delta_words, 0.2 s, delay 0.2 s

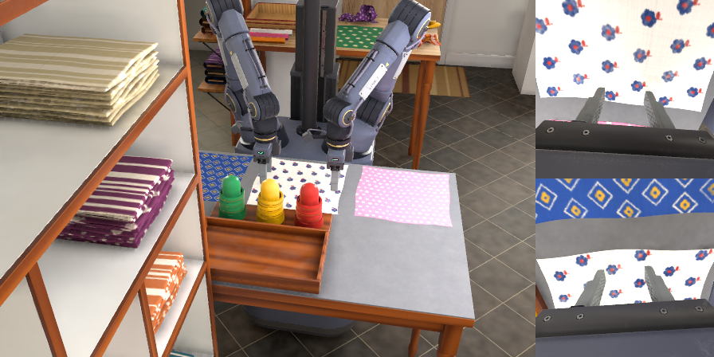R -21 915 1419, 0 100 0, 21 0 98, 56. L 184 914 1376, 0 100 0, 20 0 98, 56. Base. Camera 940, -1 55 84, 100 2 0

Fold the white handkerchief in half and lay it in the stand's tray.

R down 4 away 1 tipaway 0 L down 6 tipaway 0 B500500500
